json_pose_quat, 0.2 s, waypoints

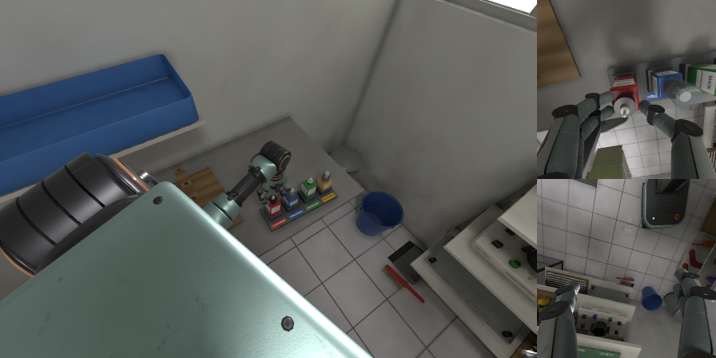R 375 -404 368, 0 0 -100, 0 100 0, 126, tips 0 -75 146, 12 74 147, -12 74 147. L 446 304 145, 0 0 -100, 84 -55 0, 33, tips 0 26 145, 12 -25 146, -12 -25 147. Base. Head 40 55. Camera 108 45 875, 44 37 -82, 64 -77 0
{"right": {"position": [0.375, -0.404, 0.368], "rotation": [0.001, 0.000, -1.000, -0.001], "gripper": 0.126, "thumb": [0.000, -0.075, 0.146], "index": [0.012, 0.074, 0.147], "middle": [-0.012, 0.074, 0.147]}, "left": {"position": [0.446, 0.304, 0.145], "rotation": [0.000, -0.880, -0.474, -0.002], "gripper": 0.033, "thumb": [0.000, 0.026, 0.145], "index": [0.012, -0.025, 0.146], "middle": [-0.012, -0.025, 0.147]}, "base": [0.000, 0.000, 0.000], "head": [0.696, 0.961]}

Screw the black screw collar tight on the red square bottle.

{"right": {"rotation": [0.001, 0.000, -1.000, 0.000]}, "left": {"position": [0.446, 0.304, 0.144], "rotation": [0.001, -0.880, -0.475, -0.001], "index": [0.012, -0.024, 0.146]}, "head": [0.694, 0.961]}
